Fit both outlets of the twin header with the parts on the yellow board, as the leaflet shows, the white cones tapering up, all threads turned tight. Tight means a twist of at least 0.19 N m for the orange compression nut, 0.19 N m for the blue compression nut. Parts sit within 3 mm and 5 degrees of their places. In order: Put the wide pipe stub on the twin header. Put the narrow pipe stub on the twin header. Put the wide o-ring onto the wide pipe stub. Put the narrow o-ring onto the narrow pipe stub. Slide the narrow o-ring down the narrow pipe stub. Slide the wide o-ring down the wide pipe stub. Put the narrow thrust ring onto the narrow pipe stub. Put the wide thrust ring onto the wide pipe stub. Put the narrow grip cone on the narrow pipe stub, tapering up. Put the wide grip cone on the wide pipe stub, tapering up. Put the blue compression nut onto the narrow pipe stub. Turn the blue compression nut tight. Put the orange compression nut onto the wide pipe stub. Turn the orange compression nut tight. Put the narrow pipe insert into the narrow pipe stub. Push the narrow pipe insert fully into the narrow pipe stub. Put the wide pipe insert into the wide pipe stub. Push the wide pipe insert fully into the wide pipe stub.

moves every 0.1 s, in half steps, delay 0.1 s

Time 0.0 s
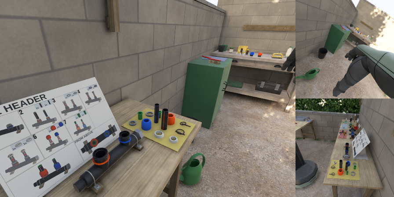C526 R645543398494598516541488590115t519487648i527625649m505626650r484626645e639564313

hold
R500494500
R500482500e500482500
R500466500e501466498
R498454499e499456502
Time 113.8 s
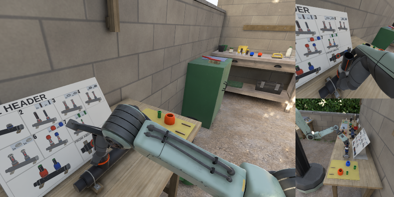C526 R462599344458591503504499600025t525526627i523587630m508553579r487550570e567571287

Rt498503500m500500503
R500516500i501492498r500500503
R500500500t498504500
R498486501t498505500i501491498
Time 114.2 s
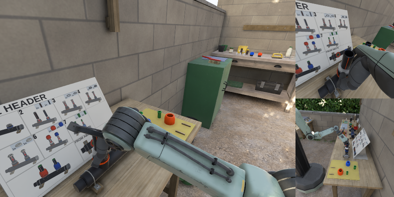C526 R462600344459591502504500600025t524526628i522587630m508553581r487550573e568572287

R498484501t499506499r500500499
hold
R502496499t501508497i501491497m500500499r500500498
Rt501507498i501492498m500500497r500501497
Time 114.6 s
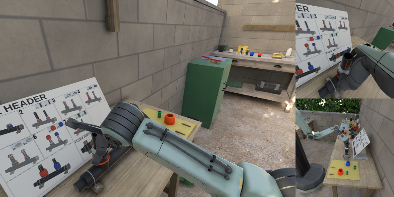C526 R462598344459591502504500600025t522525629i522586630m508553581r487550572e567572287

Rt501506498i501494499
Rt501503503i500499506m500499502
Rt501496513i500514516m499499524r500499501
Rt497478519i501531518m498523557r500498505
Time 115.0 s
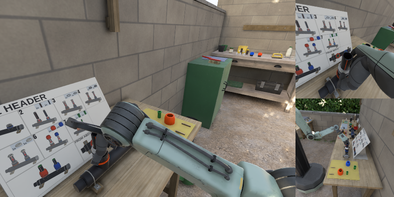C526 R462598344459591502504500600025t523525631i522586634m508552581r487551569e567571287

Rt496465515i507536511m500563565r500497508
Rt498471507i508524503m499566550r500498508
Rt499483500i507509500m501566529r500500506
Rt500493498i503502499m502548509
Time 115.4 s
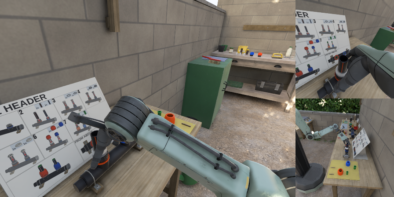C526 R464596343459591502504499600102t520492649i529624649m507600648r487548578e567571287

Rt499496499i501501500m502517500
R504492499t499501500i501497500m501497499
R508476497t500506501i500493501m500488500
R502462499t500509501i500490501m500487500
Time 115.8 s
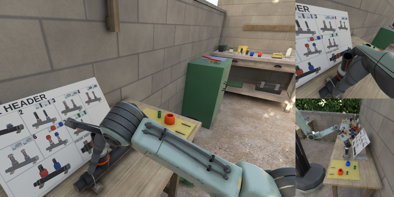C526 R462597344459591502504500600115t519489648i531623650m508623650r487549580e567571287

R497442502499498498500t500510500i500490500m500490500
R498420507499494496500t500511500i500490500m500491500
R510406520501488494500t500511500i500489500m500490500
R525410537501484492500t500511500i500489500m500489500
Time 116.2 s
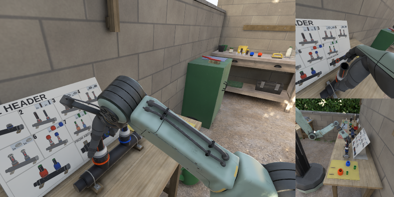C526 R462583345461592501501500600089t520502649i531609650m508610650r487549580e563570289

R535430561500480490500t500503500i500499500m500499500
R542456581500476487500t500510500i500496500m500496500r500500498
R549484590502474486500t500501500i500498500r500499500
R552500594502472486500t500504500i500496500m500495500
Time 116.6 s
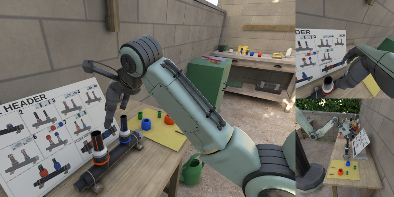C526 R471570359469595496484499599073t520511649i530603650m508603650r487549579e559567297

R555516594504470485500t500505500i500497500m500496500r500499500
R553526592506468485500t501516499i500493500m500493499r500500497
R551534589506468485500t500501500i500499500m500499500r500501500
R550540588508470487500t500495500m500502500
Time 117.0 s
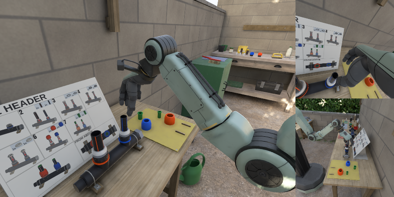C526 R483574379481598492461500592057t520521649i530597650m508596649r487548578e563565308

R549546586508470487500t499491500r500500502
R548550582509472488500
R547552580510474490500
R544558577510476490500
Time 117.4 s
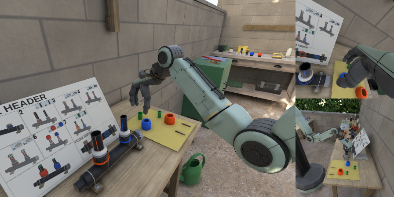C526 R494585398492600494441500581067t519513649i531599650m508599650r487548580e567564317

R540562570508480491500
R535562561507482492500
R523552541506488495500
R510540520504494499500
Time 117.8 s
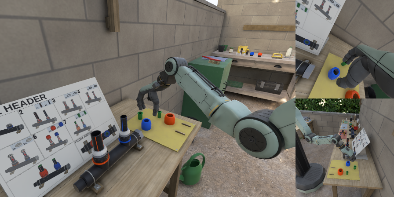C526 R503598413499600499430501571067t519513648i530599650m508600650r487548580e571561324

R502522506
R500508500502500499500
hold
hold
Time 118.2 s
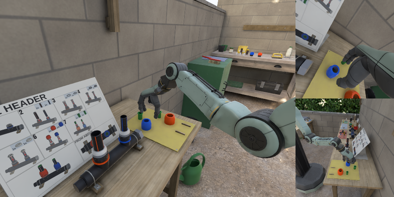C526 R503602414500600500428500570067t519513648i530599650m508600650r487548580e572561324

R496512495
R494526492
R490542487
R488548487
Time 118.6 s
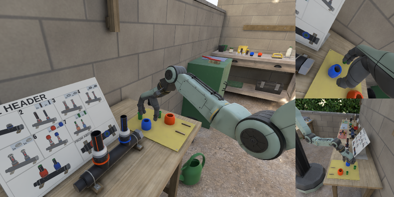C526 R503606413500600500429500570067t519513648i530599650m508600650r487548580e572562323

R489542488
R492530493
R494522495
R496514495
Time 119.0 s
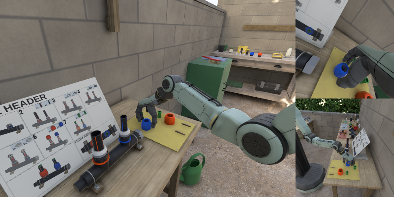C526 R500614411500600500429500570067t519513648i530599650m508600650r487548580e572563321

R498506497
R499502498
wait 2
Rt500505500i500497500m500497500
Rt500507500i500495500m500495500
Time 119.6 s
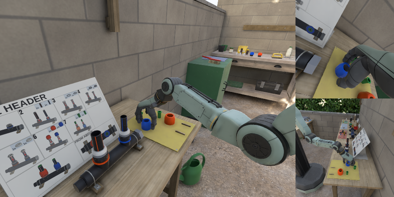C526 R500615411500600500429500570067t519513648i530599650m508600650r487548580e571563321

hold
Rt500504500i500495500m500495500
Rt500503500i500495500m500495500
Rt500503500i500495500m500495500
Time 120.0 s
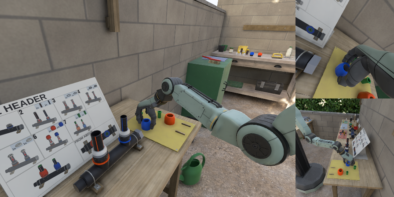C526 R500615411500600500429500570055t520520649i530593650m508594650r487548580e572563321

Rt500503500i500494500m500495500
Rt500504500i500495500m500495500
Ri500498500m500495500
Rt500499500i500500499m500495500
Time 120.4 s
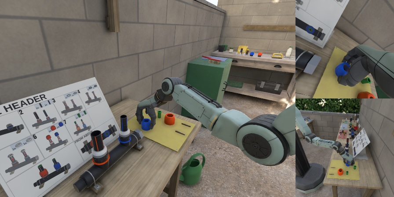C526 R500615411500600500429500570047t519522649i531588650m508588650r487548580e572563321

Rt500503500i500497500m500499500
Rt501508499i500495499m500498499r500500497
Rt501515498i499493499m500497498r500500496
Rm500495499
R500496500t501514498i499492499m500494499r500500496
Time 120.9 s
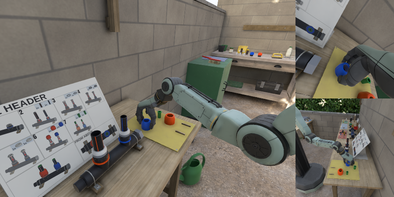C526 R500615411500600500429500570045t520522649i531587650m508587650r487548577e571563321

R500490500
R499482498500498500500r500500497
R498474497500496500500r500501497
R496464491500492500500
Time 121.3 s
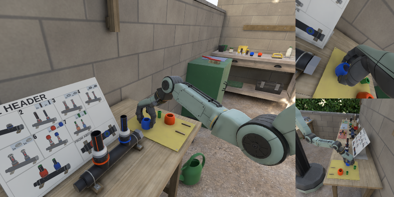C526 R500613411500600500428500570044t519523649i531586650m508586650r487548573e571563321

R491452482500488500500r500501497
R486438471500480500500
R480426460499472498500r500501497
R478422454499468498500
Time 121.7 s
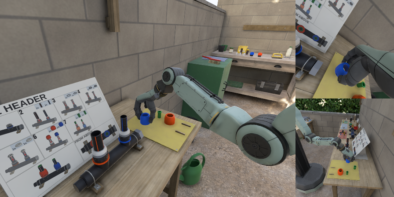C526 R498603407500600501422499562044t519523649i531586650m508586650r487549570e571563321

R478426454497466500500
R477430455497464500500r499502499
R475432453498464501500
R475434449498464501500
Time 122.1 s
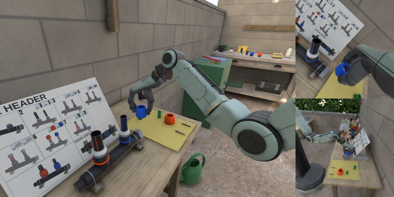C526 R493587397500600501409500540044t519523649i531586650m508586650r487551568e568561323

R474432445497464500500
R472434441499468498500
R470438443499472498500
R474452447497478500500
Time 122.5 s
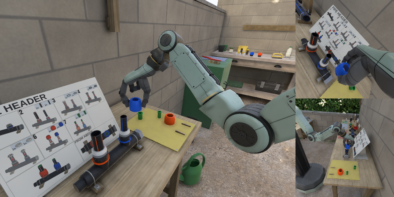C526 R488572385500600501401500516044t519523649i531586650m508586650r486552567e563558325

R480470460498486501500
R487486475498492501500
R494494489
hold
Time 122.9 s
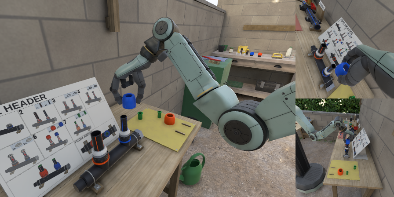C526 R483565376500600501400500504044t519523649i531586650m508586650r486552567e560556325

hold
R492506489
R484512475
R481522467
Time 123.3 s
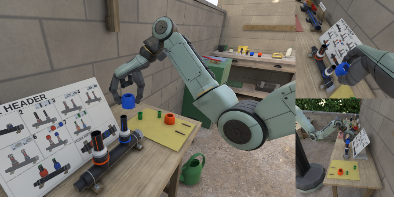C526 R482565375500600500400500503044t519523649i531586650m508586650r486552567e559556324

R480530470
R487530482
R498528494
R500522500500498500500
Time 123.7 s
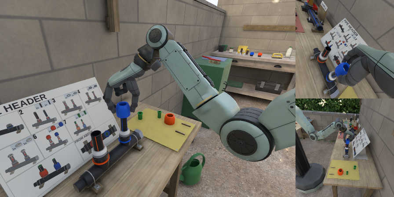C526 R478571369500600500400500503044t519523649i531586650m508586650r486552567e559559320

R500520500500496500500
R500518500500490500500
R500516500500486500500
R501518502500484500500
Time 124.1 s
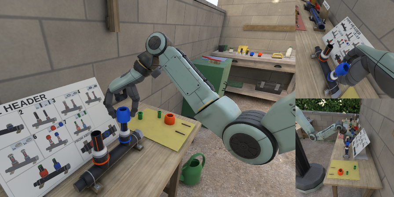C526 R478576369500600500400500499044t519523649i531586650m508586650r486552567e560560319

R501518502500482500500
R500518500500480500500
R500518500500480500500
R500520500500480500500
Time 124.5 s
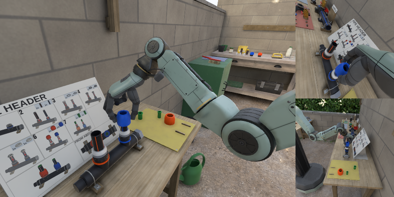C526 R478580369500600500401500486044t519523649i531586650m508586650r486552567e560559320

R500520500500480500500
R500520500500482500500
R500520500500482500500
R502518499500480500500
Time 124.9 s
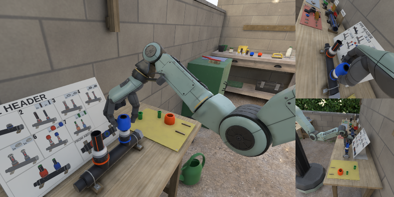C526 R478584369500600500404500471044t519523649i531586650m508586650r486552567e559557322

R502518499500480500500
R500520500500482500500
R500520500500482500500
R500518500500480500500
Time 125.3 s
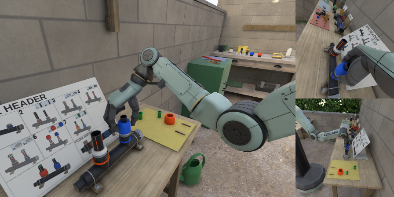C526 R479589369500600500410500457044t519523649i531586650m508586650r486552567e558556324

R500518500500482500500
R500516500500484500500
R500514500500488500500
R500510500500492500500
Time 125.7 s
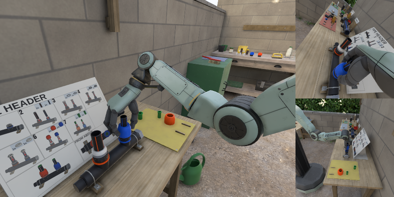C526 R479593369500600500416500445044t519523649i531586650m508586650r486552567e556553326

R500508500500494500500
hold
R502506499
hold
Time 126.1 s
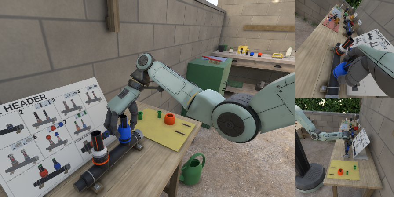C526 R478594369500600500419500441044t520523649i531586650m508586650r486552567e556552327

hold
R502504499500504500500
R502504499499510498500
R500504500499518498500
R500504500500526500500
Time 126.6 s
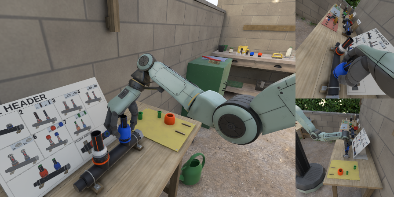C526 R478594368500600500417500444044t519523649i531586650m508586650r486552567e556553327

R501504502500542500500
R501504502500560500500
R500504500500572500500
R500504500502576499500
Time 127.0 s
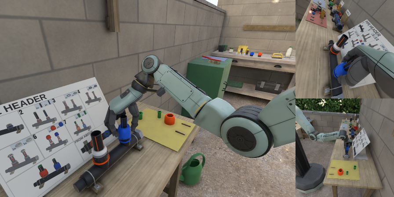C526 R478594369500600500404500472044t519523649i531586650m508586650r486552567e561559320

R502504499502576499500
R500504500500576500500
R501502502500574500500
R503502500500572500500
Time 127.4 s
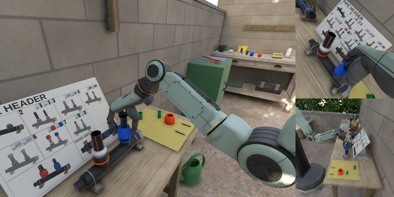C526 R478594369500600499404501528044t519523649i531586650m508586650r486552567e567566309

R500502500502572499500
R500502500502572499500
R502502499502570499500
R502502499502570499500
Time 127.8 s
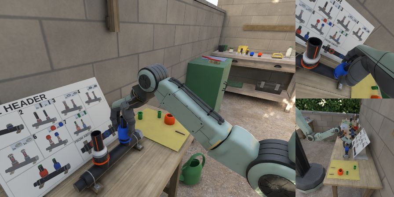C526 R479594369500600499432501574044t519523649i531586650m508586650r486552567e566568302

R500502500502572499500
R500502500500574500500
R500502500500576500500
R500502500499578498500t503513498i499492498
